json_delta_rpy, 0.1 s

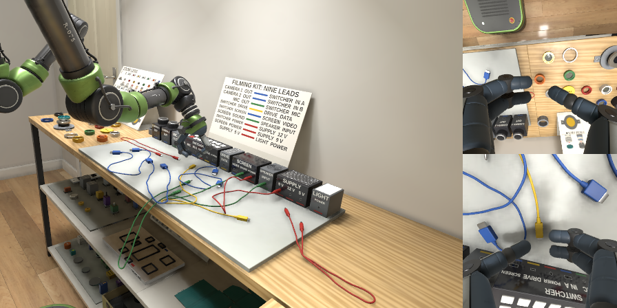R 582 -113 52, 0 0 -100, -40 92 0, 23, tips 0 -20 129, 12 20 131, -12 19 131. L 371 370 230, 0 0 -100, 18 98 0, 20, tips 0 19 130, 12 -18 131, -12 -18 131. Base. Camera -92 -966 447, 67 66 -33, 72 -69 7

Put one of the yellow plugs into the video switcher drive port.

{"right": {"position": {"x": -2.4, "y": -0.4, "z": -6.9}}}
